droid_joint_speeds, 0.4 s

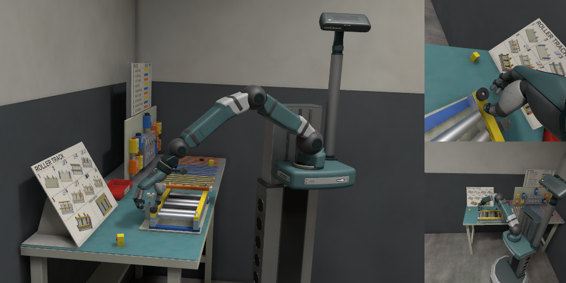R joints 83 50 77 16 0, 166 -693 81, 0 0 -100, 13 -99 0, 33, tips 15 22 124, 24 71 125, 6 70 125. Torso joints 645. Base. Camera 1681 -940 628, -94 29 -19, 29 96 4

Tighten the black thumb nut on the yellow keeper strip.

[-0.14, 0.00, 0.00, -0.01, 0.01, 0.65, 0.003, 0.002, 0.001, 0.000, 0.003, 0.001, 0.000, 0.000, 0.000, 0.000, -0.001, 0.000, -0.006]
